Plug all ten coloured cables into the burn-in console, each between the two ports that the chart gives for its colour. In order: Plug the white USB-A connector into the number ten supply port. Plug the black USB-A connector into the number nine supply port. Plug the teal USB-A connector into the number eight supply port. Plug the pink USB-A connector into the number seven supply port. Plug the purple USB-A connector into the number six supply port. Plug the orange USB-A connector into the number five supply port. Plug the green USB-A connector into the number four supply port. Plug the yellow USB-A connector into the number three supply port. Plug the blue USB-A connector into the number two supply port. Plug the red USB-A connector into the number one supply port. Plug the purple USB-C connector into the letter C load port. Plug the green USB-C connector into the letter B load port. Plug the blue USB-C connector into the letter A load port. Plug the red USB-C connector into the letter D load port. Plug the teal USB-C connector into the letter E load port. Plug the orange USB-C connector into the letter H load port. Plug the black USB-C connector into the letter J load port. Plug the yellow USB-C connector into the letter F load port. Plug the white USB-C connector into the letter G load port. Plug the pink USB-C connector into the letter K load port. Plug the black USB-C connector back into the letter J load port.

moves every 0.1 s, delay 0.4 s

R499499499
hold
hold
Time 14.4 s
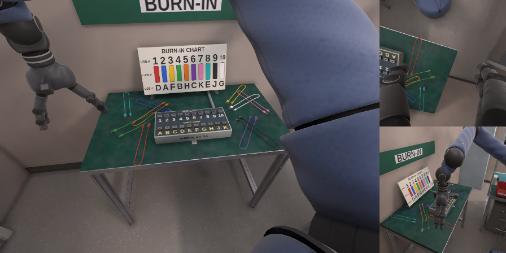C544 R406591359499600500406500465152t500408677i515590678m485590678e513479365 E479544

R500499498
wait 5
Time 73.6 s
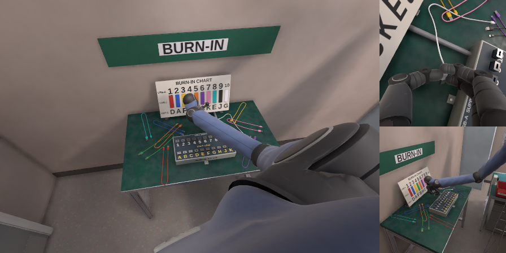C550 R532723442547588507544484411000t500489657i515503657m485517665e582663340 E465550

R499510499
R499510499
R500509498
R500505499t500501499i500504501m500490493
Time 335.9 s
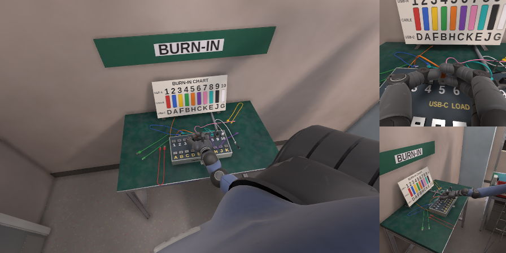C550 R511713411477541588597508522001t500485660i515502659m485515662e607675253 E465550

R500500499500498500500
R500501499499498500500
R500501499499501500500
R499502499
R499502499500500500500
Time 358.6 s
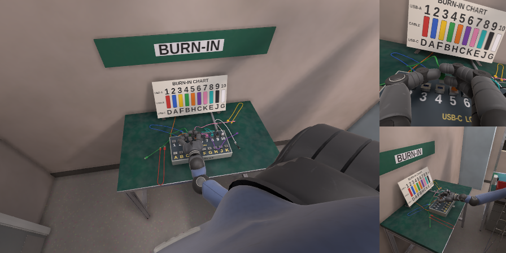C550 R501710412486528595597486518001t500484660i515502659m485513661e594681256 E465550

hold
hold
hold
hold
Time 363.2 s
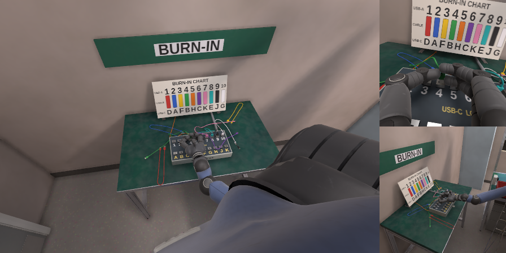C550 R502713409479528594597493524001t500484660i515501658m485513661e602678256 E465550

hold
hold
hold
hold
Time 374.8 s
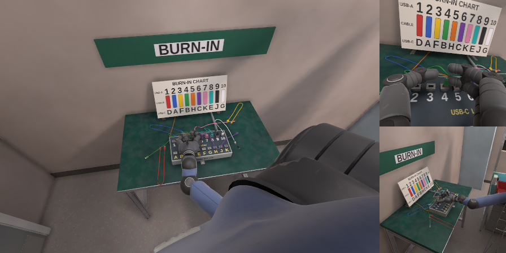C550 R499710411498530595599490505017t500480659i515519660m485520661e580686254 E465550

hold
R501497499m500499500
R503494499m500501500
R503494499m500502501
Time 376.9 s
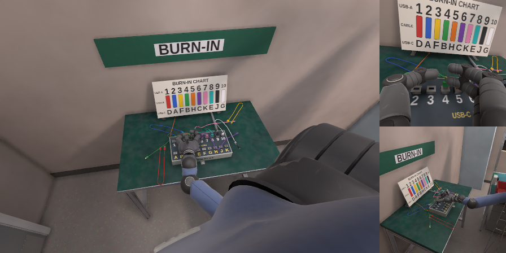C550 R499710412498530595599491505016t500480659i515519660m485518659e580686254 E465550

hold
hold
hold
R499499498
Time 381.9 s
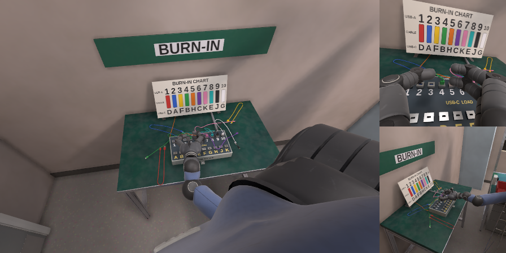C550 R502695400496531595599492507030t500473659i515526660m485525660e588682245 E465550

R546485533499496501500e568463537
R546488533497498501500e560462536
R546491534493503501500e545468534
R546493535490508502500e529477533
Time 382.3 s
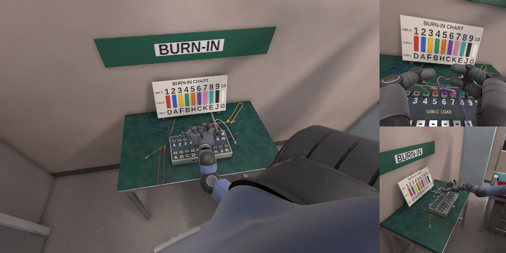C550 R519683408489529595599492514030t500473659i515526660m485526660e614672255 E465550

R546495536485515503500e509492534
R545498536482521505500e492504538
R539500532481524506500e482509542
R533502527481525507500e467519539
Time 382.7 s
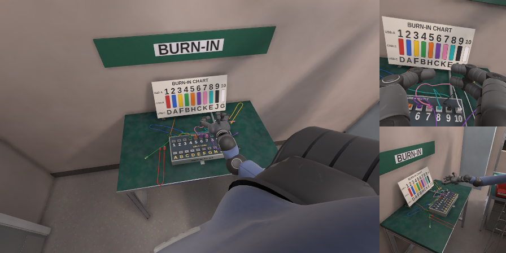C550 R539679423489535593599495514030t500473659i515526661m485526660e632659269 E465550

R529503525482526508500
R526509523482526510500
R524514521481527511500
R522520519481527513500
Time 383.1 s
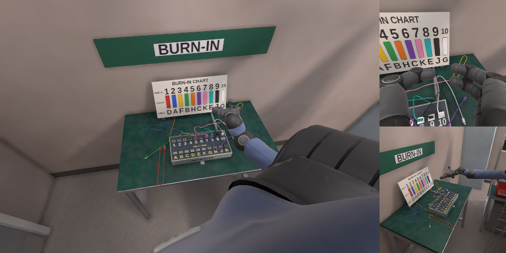C550 R558680437511557581599503484030t500473659i515526661m485526660e626663285 E465550

R522526519482528515500
R519535517481529517500
R517542516481530519500
R515550514481529520500
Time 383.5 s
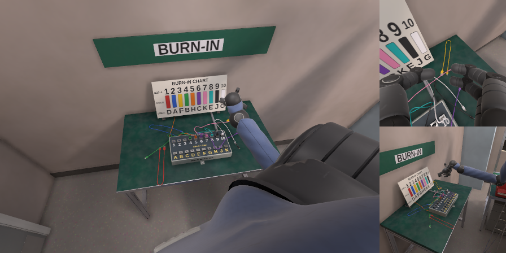C550 R571685447528578556584509446030t500473659i515526660m485526660e601674300 E465550

R510554509483525519500
R506552506487520516500
R501545502492513511500
R499536500496506506500
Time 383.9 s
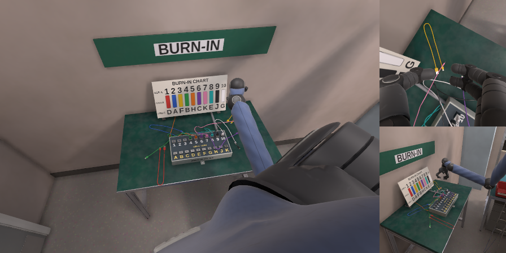C550 R580702453520596521551508414030t500473659i515526660m485526660e576676318 E465550

R498525498498502502500
R498514498
R499506499
hold
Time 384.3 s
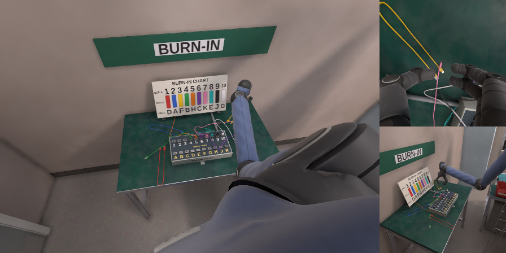C550 R583723455501600501526501404030t500473659i515526660m485526660e562675328 E465550

hold
hold
R499499499
R500501499
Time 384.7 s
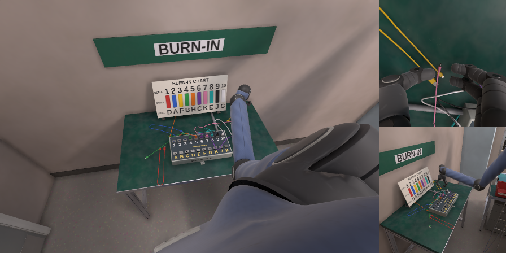C550 R583729455500600500525500403030t500473659i515526660m485526660e561675328 E465550

R500503499
R500504499501501500500
R500504500
R501504500
R501503499
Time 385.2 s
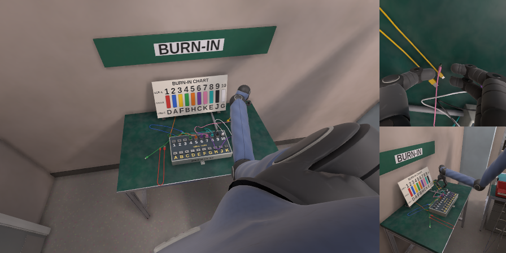C550 R583730456500600500525500403030t500473659i515526660m485526660e560675328 E465550

R501503498
R500503499
R500503499
R500502499
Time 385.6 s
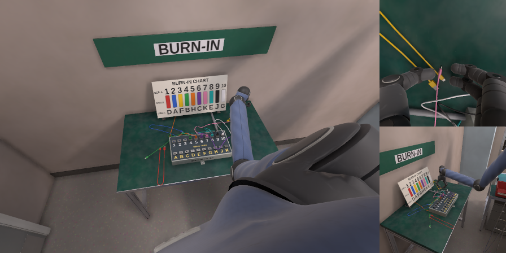C550 R583733456500600500525500403030t500473659i515526660m485526660e559675329 E465550

R500501499
R500498498
R500497498
Rt500499501
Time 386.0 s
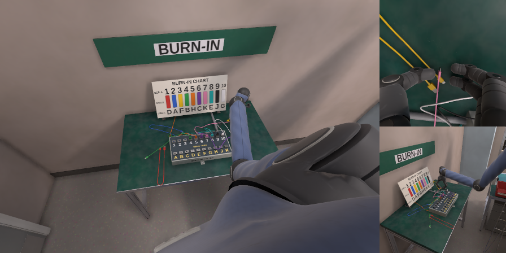C550 R583735456500600501525501403030t500473658i515526660m485526660e558675329 E465550

hold
hold
hold
R501498496
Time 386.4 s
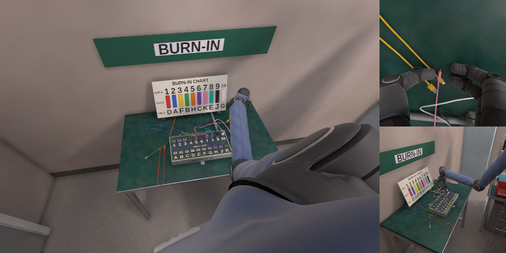C550 R583735456500600501525501403030t500473658i515526660m485526660e558675329 E465550

R501498493499499500500
R501498488
R502498484500500500500
R501499480
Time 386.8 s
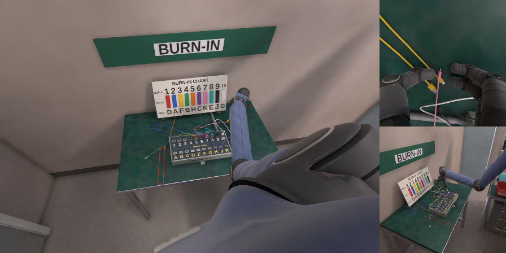C550 R583735456500600501525501403031t500473659i515526660m485526660e559675328 E465550

R501499479t500501500
R499499480
R498499480
R496499481
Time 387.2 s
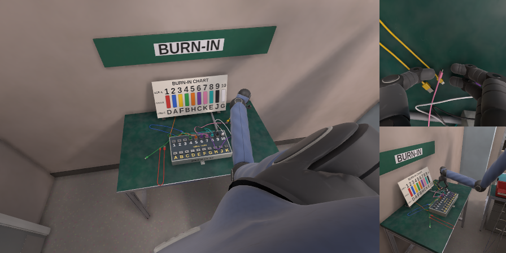C550 R584734451500600500525500403031t500472659i515526660m485526660e560678322 E465550

R496499482
R497499486
R498498491
R499497497
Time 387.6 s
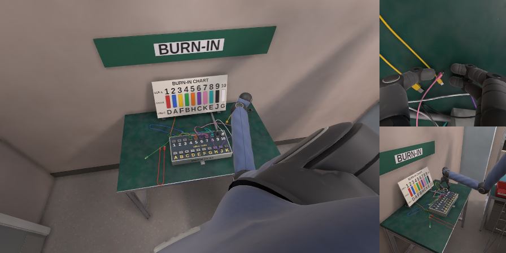C550 R584735443500600500525500403030t500473659i515526660m485526660e561681315 E465550

R499495502
R499490505
R498486506500498500500
R497483509500488500500
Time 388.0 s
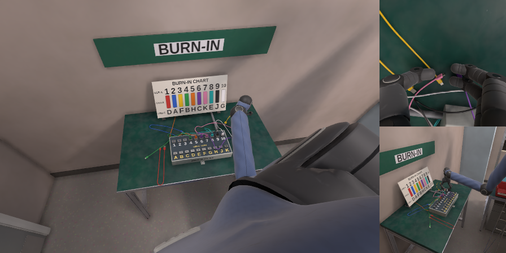C550 R582735438500600500525500403030t500473659i515526660m485526660e561682311 E465550

R496483511500480500500
R497488508500485500500
R499494502
hold
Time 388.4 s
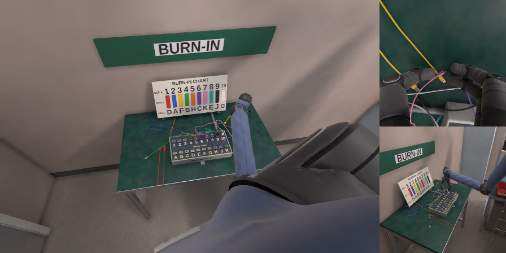C550 R582731441500600500528500404030t500473659i515526660m485526660e562681314 E465550

hold
R499499501500498500500t500504500i500495500m500496500
R497499504500495500500t500502499i500498499m500498499
R495500509500490500500t500506497i500494498m500495498
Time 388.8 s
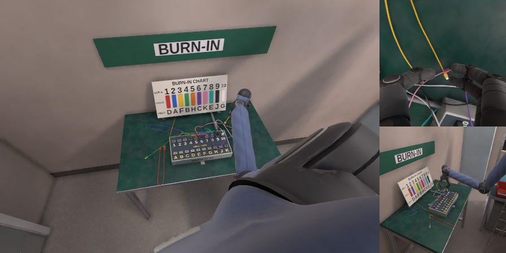C550 R581727443500600500545499411030t500473659i515526660m485526660e562680316 E465550

R493501513500485499500t500499500i500499500m500499500
R491501518500481499500t500504498i500495498m500496499
R489501521500478500500t500500501i500499501m500499501
R489501521500478500500t500502499i500497499m500498499
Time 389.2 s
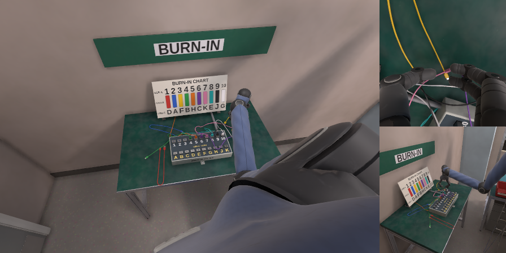C550 R580728445500600499549499413025t500476658i515523660m485523660e561679319 E465550

R490501520500479500500t500506498i500494498m500494498
R492500516500482500500t500500501i500501501m500500501
R493499512501486500500
R495499508501491500500i500504502
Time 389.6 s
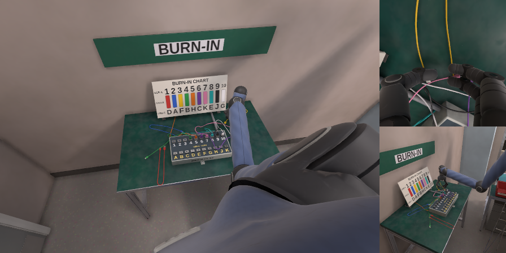C550 R576729453501600498573498431019t500478657i515520659m485520659e558676326 E465550

R497499504501494500500
R499498501
hold
R500498499
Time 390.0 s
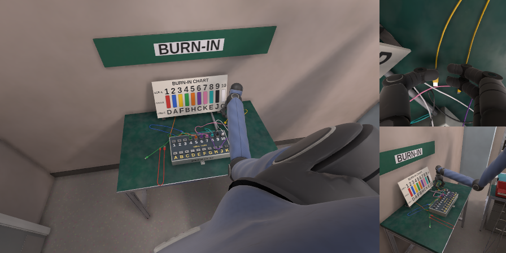C550 R573730460502600498587497451018t500479658i515519660m485519660e556673331 E465550

hold
hold
R498499497
R496499496500499500500
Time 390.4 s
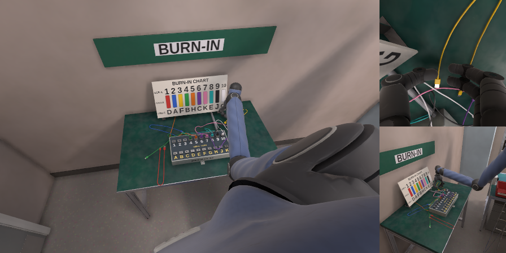C550 R573730461502600499589498454020t500478658i515520660m485520660e556673332 E465550

R495500495
R496500495500499500500
R496500495500499500500
R496500496500498500500
R495500496
R495500495
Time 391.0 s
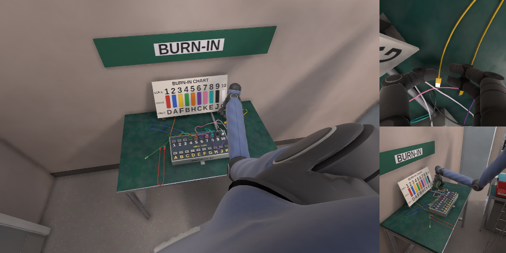C550 R571731460502600499589498455020t500478658i515520660m485520660e555674330 E465550

R495500495500499500500
R496500495
R496501495500499500500
R498502497
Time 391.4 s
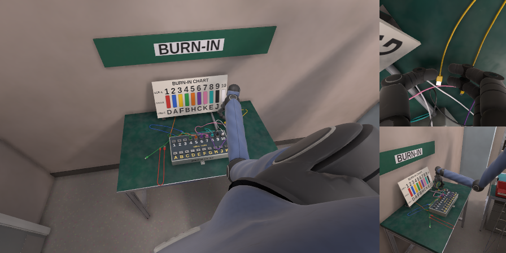C550 R570732459502600498590497457020t500478658i515520660m485520660e555675329 E465550

R499502498
R500502499
R500502499
R500502499
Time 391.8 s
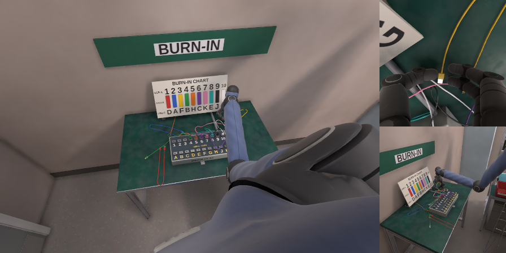C550 R568733457502600498591497458020t500478658i515520660m485520660e554676328 E465550

R500502498
R500502498
R500501499
R500498499
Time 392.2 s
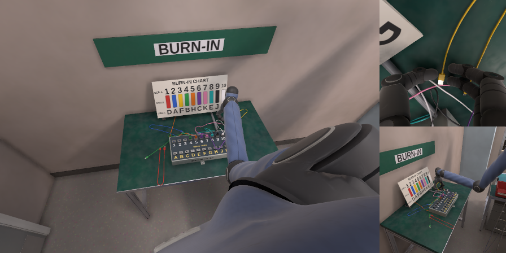C550 R568735457502600498591497458020t500478658i515520660m485520660e554676328 E465550

hold
R500498499t500499501
hold
hold
